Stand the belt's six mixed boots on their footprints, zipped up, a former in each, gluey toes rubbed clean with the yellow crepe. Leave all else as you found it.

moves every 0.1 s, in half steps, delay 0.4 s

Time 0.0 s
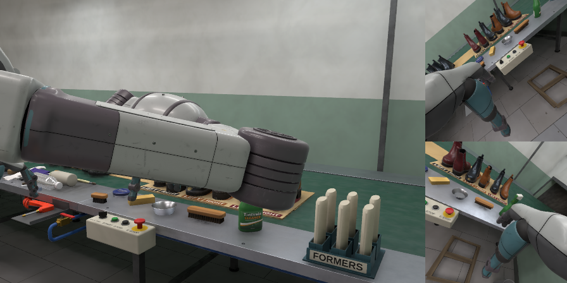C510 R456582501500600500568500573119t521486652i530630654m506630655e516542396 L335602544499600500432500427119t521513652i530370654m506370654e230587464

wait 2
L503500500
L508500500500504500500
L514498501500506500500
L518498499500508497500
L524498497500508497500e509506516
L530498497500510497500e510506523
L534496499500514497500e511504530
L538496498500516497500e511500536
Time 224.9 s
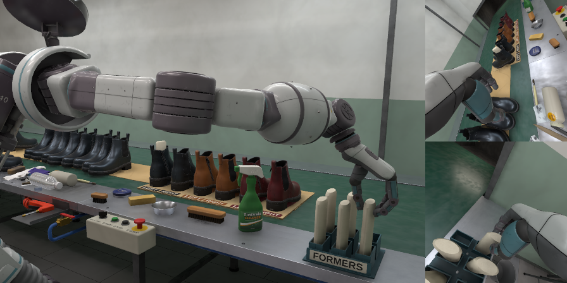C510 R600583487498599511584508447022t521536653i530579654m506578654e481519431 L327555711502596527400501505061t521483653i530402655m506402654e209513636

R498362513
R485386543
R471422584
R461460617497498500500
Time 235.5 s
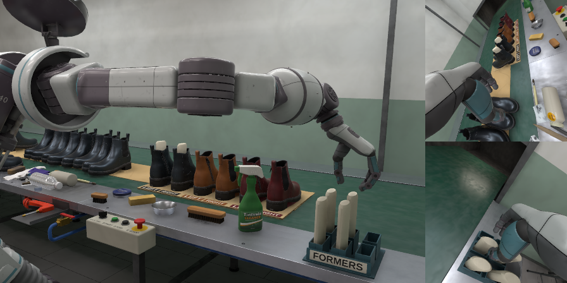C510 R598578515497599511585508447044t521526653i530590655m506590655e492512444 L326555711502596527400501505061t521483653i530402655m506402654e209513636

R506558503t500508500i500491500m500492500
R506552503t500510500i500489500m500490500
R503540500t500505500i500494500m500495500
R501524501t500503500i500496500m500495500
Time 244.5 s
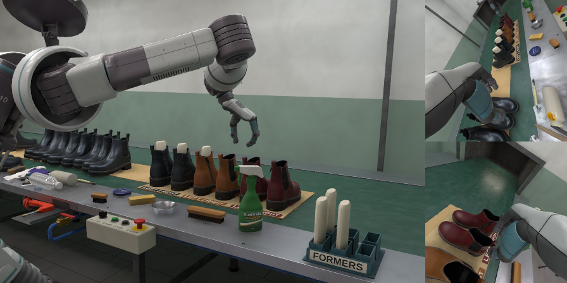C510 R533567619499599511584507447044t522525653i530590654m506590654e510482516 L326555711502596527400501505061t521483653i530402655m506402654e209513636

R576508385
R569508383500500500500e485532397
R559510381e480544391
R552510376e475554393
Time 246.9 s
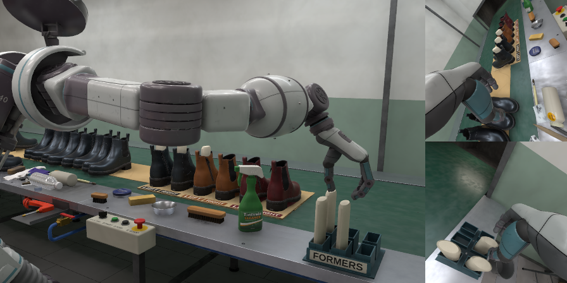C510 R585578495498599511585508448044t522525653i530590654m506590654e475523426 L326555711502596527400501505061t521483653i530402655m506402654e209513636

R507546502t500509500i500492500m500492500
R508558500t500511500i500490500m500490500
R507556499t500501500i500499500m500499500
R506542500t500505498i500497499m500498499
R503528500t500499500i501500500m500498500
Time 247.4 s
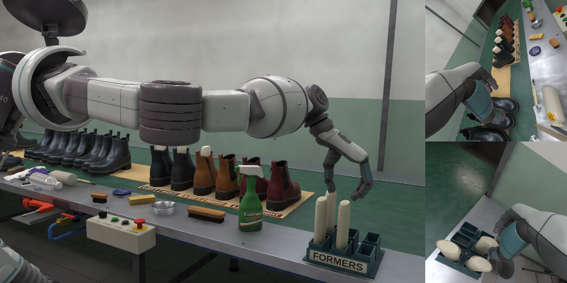C510 R586581495498599511585508447038t522529653i530587654m506587654e476523426 L326555711502596527400501505061t521483653i530402655m506402654e209513636

R500514500t500501500i500499500m500499500
Rt500505499i500496499m500499499
Rt501512497i499493498m500498499
Rt501512497i500492498m500497499
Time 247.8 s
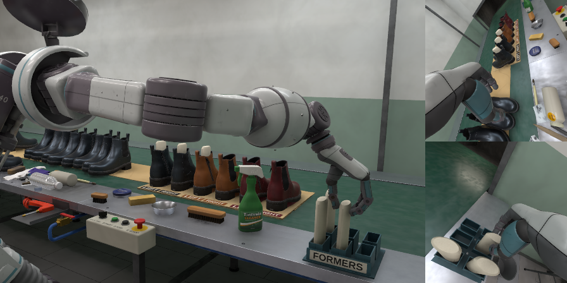C510 R587591495498599511585508447026t522535653i530582654m506582654e477522427 L327555711502596527400501505061t521483653i530402655m506402654e209513636

R500496500t501511497i500492498m500496499
R501472501
R501440501
R501406501
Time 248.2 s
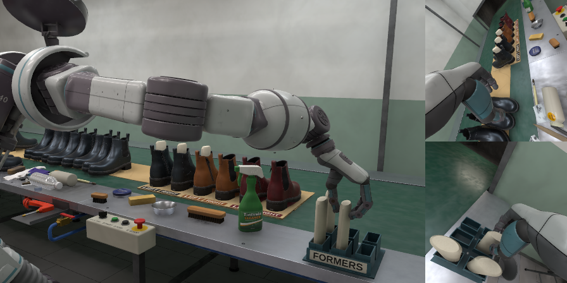C510 R587592495498599511585507447023t522537652i530581654m506580654e477522427 L326555711502596527400501505061t521483653i530402655m506402654e209513636

R500382500
R501366501e505496506
R501362504e514492512
R501360510
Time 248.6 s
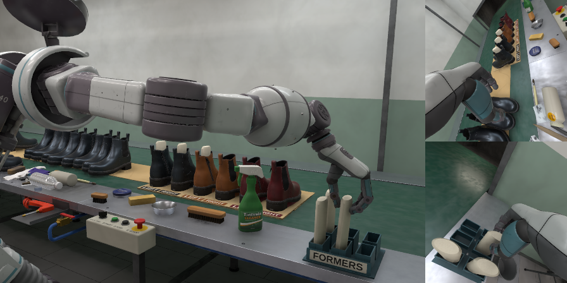C510 R587584495498599511585507447022t522537652i530580654m506580654e477521427 L327555711502596527400501505061t521483653i530402655m506402654e209513636

R496368522
R486400562
R475438604
R470472630
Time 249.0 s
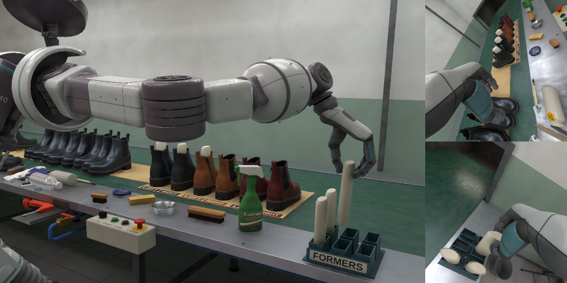C510 R587557496498599511585507447022t522537652i530580654m506580654e478520428 L326555711502596527400501505061t521483653i530402655m506402654e209513636

R467490639
R465500637
R465500637e546456574
R464500636
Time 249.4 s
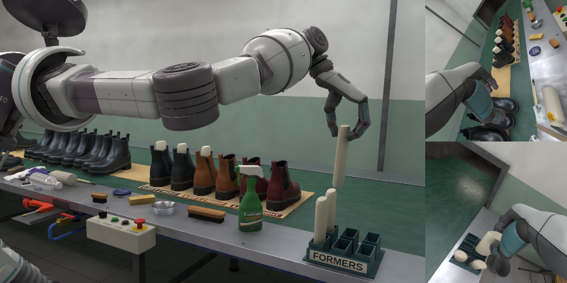C510 R583539510498599511585507447022t522537652i530580654m506580654e486512437 L326555711502596527400501505061t521483653i530402655m506402654e209513636

R464498636
R461502636e542464591
R460500634e537452594
R454500631e531452593
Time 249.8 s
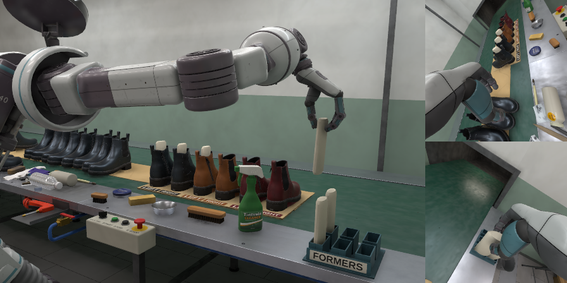C510 R577539539498599511585507447022t522537652i530580654m506580654e496504451 L327555711502596527400500505061t521483653i530402655m506402654e209513636

R447498629
R439502626
R435502624e521474600
R429502621e516472604
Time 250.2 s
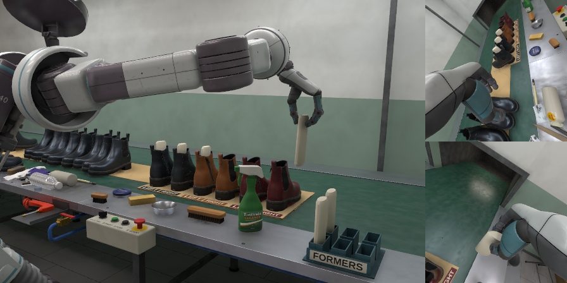C510 R569539567498599510585507447022t522537652i530580654m506580654e505495470 L327555711502596527400500505061t521483653i530402655m506402654e209513636

R422500617e511472601
R416502612e507476602
R413502609e504484602
R410502606e499486603
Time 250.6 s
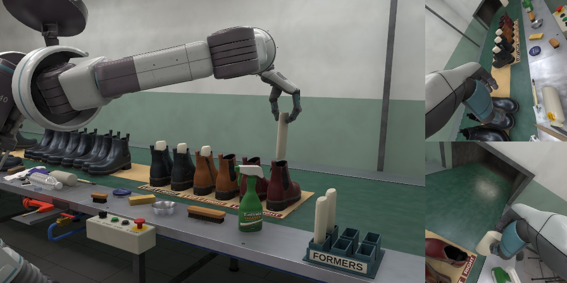C510 R557539593498599510585507447022t522537652i530580654m506580654e510489491 L327555711502596527400500505061t521483653i530402655m506402654e209513636

R409502605e491472603
R415504597e481456601
R422500587e476452592
R436502569e478466577
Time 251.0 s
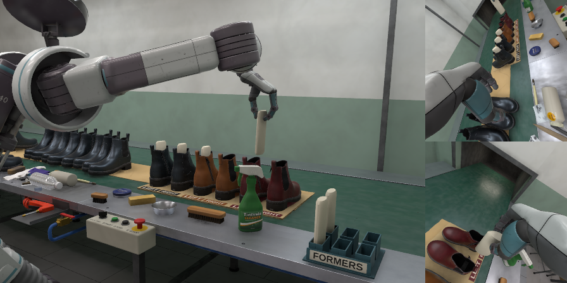C510 R539540616498599510585507447022t522537652i530580654m506580654e511485512 L326555711502596527400500505061t521483653i530402655m506402654e209513636

R451500553e485484557
R467502535e490494542
R479500525501502501500
hold
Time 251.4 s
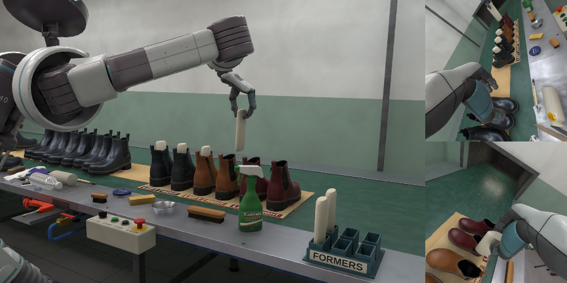C510 R522541636498599510585507448022t522537652i530580654m506580654e507477532 L326555711502596527400500505061t521483653i530402655m506402654e209513636

R497500503
hold
hold
hold
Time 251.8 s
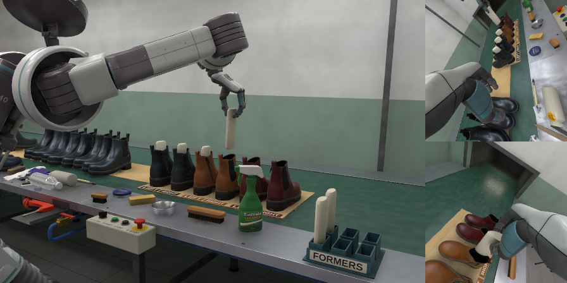C510 R516541643498599511584507447022t522537652i530580654m506580654e506476538 L327555711502596527400501505061t521483653i530402655m506402654e209513636

hold
R490524501496498496500
R482550501495498491500
R486582502496498493500e505530520
R494600503e506536519
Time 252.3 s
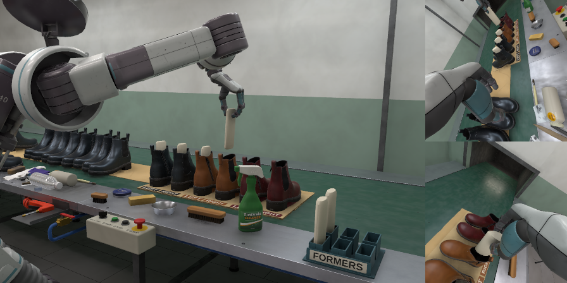C510 R516541643498599511584508447022t522537652i530580654m506580654e506476538 L326555711502596527400501505061t521483653i530402655m506402654e209513636

R500614500
R501612499500500500500
R500600497e508548515
R499582499e505536512
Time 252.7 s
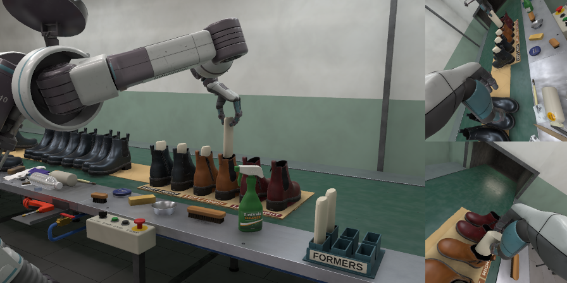C510 R514556643502600508585502448022t522537652i530580654m506580654e506482542 L326555711502596527400501505061t521483653i530402655m506402654e209513636

R497560500e504528507
R500544500e503522506
R500532497e503518503
R501516499e501510504
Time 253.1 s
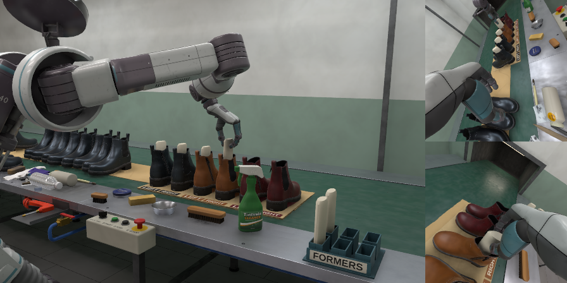C510 R514577643502600508585503448022t522537652i530580654m506580654e508492545 L327555711502596527400501505061t521483653i530402655m506402654e209513636

R500506500e500502500
R500504500
hold
hold
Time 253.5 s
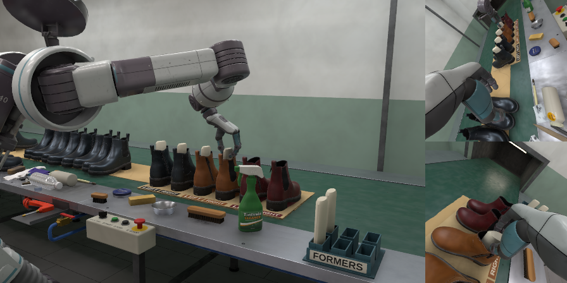C510 R514583643502600508585503448022t522537652i530580654m506580654e509495545 L326555711502596527400501505061t521483653i530402655m506402654e209513636

Rt501505499i500496499m500498499
R500498500t499500500i500499500m500499500
R500496500t500499500i500501500m500501500
R500496500i500501500
R500496500t500500499i500501500m500502500
R500490500t500499500i500501500m500502500
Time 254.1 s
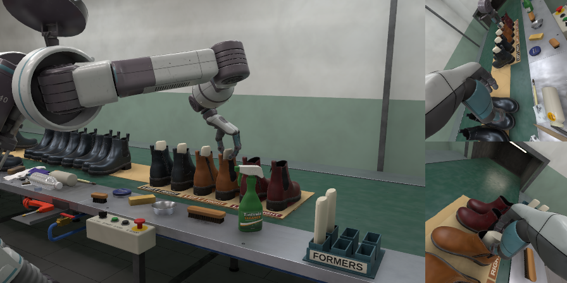C510 R514584643502600508585503448023t522536652i530581654m506580654e509495546 L326555711502596527400501505061t521483653i530402655m506402654e209513636

R500468500t500495500i500505500m500505500
R504446496t500492501i500508500m500508500
R522434477e502462466
R545436454t500495500
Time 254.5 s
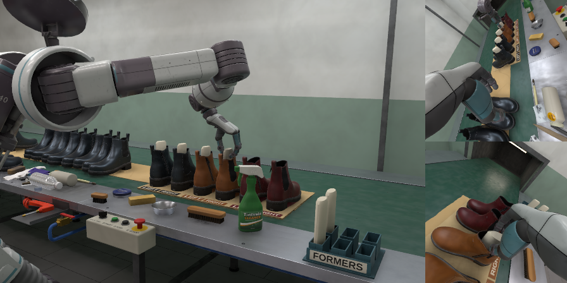C510 R514583643502600508585503448026t521535652i530582654m506582654e509495545 L326555711502596527400501505061t521483653i530402655m506402654e209513636

R571456430500500503500t500497500
R589482411501500504500e519502390
R599496401e515504386
R598496400503500503500e509504389
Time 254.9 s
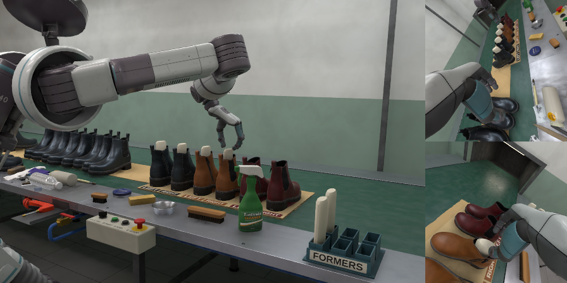C510 R518570639502600508585502448042t521527653i530590654m506589654e509488538 L326555711502596527400501505061t521483653i530402655m506402654e209513636

R592496400e505510390
R588496398501502501500e501514391
R584502393501502501500e496518395
R582504391501500501500e492524393
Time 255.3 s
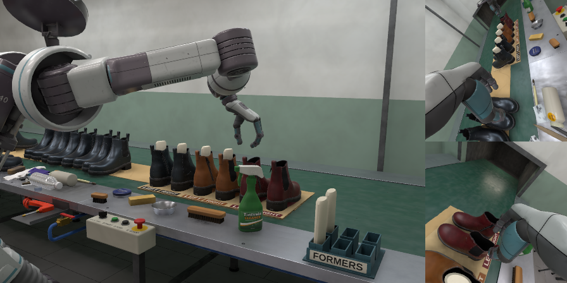C510 R537568619499600509585505448043t521526653i530590654m506590654e512489516 L327555711502596527400501505061t521483653i530402655m506402654e209513636

R576510385e488526395
R571510382e483526399
R564512380e478524398
R559516378500500500500e474528400
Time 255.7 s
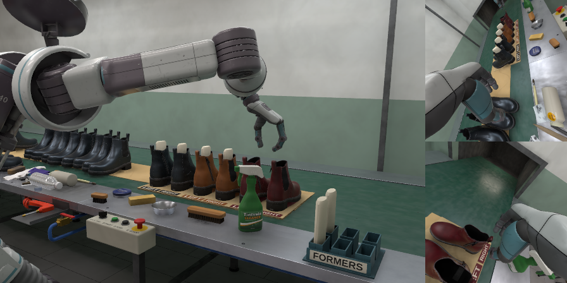C510 R554568597498599510585507448043t521526653i530590654m506590654e511493494 L326555711502596527400501505061t521483653i530402655m506402654e209513636

R555518377
R551520375
R548522375
R547522376
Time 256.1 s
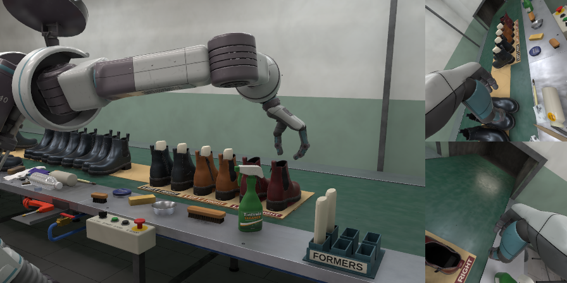C510 R568570572497599510585508448043t521526653i530590654m506590654e506498473 L326555711502596527400501505061t521483653i530402655m506402654e209513636

R544520385e459528429
R539516397
R531512418
R524512435
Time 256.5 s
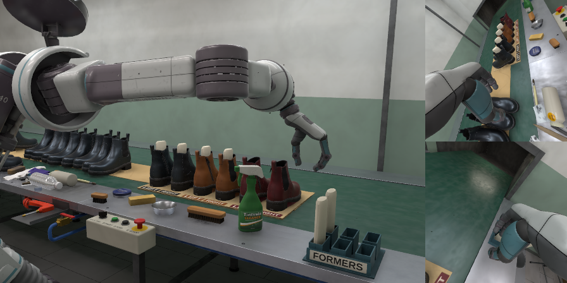C510 R578575546497599510585508448043t521526653i530590654m506590654e498507454 L326555711502596527400501505061t521483653i530402655m506402654e209513636

R516508455
R511504471
R506502486
hold
